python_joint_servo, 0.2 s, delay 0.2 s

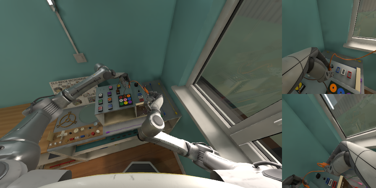R joints 17 17 -62 126 -49 -93 142, 522 -46 1196, 82 47 -34, 50 -87 0, 0, tips 16 38 135, 17 61 135, 7 48 68, -11 47 60. L joints 45 43 -43 98 73 -56 28, 676 100 1116, -24 -42 -88, -87 50 0, 0, tips 17 -41 134, 17 -63 135, 7 -48 68, -11 -47 60. Torso joints 940. Base. Head 0 49. Camera 133 1 1636, 66 0 -75, 0 -100 0
right.servo_j([0.293, 0.301, -1.076, 2.206, -0.858, -1.629, 2.475])
right.gripper.move(0.000)
right.move_thumb(0.016, 0.038, 0.135)
right.move_index(0.017, 0.061, 0.135)
right.move_middle(0.007, 0.048, 0.068)
right.move_ring(-0.011, 0.047, 0.060)
left.servo_j([0.792, 0.749, -0.754, 1.712, 1.269, -0.975, 0.489])
left.gripper.move(0.000)
left.move_thumb(0.017, -0.041, 0.134)
left.move_index(0.017, -0.063, 0.135)
left.move_middle(0.007, -0.048, 0.068)
left.move_ring(-0.011, -0.047, 0.060)
torso.move(0.940)
base.move(0.000, 0.000, 0.000)
head.move(0.001, 0.850)

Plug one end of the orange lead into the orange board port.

right.servo_j([0.283, 0.234, -1.116, 2.041, -0.803, -1.646, 2.477])
right.move_thumb(0.018, 0.050, 0.131)
right.move_index(0.019, 0.049, 0.131)
left.servo_j([0.793, 0.749, -0.755, 1.713, 1.268, -0.975, 0.490])
left.move_thumb(0.020, -0.069, 0.121)
left.move_index(0.022, -0.035, 0.122)
head.move(-0.001, 0.850)
